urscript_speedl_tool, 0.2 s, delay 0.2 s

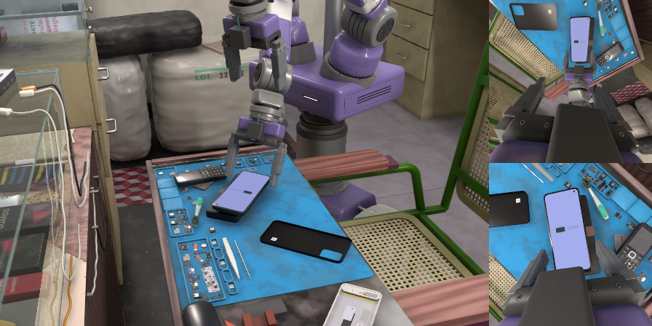R 0 547 1004, -24 87 -44, -92 -5 39, 94. L 17 315 974, 10 98 14, -81 0 59, 94. Camera 1239, -1 46 89, 100 3 0

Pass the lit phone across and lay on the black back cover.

speedl(in_tool([0.000, 0.000, 0.000, 0.00, 0.00, 0.00]), a=5) # right
rq_move(114) # right
speedl(in_tool([0.000, 0.000, 0.000, 0.00, 0.00, 0.00]), a=5) # left
rq_move(0) # left
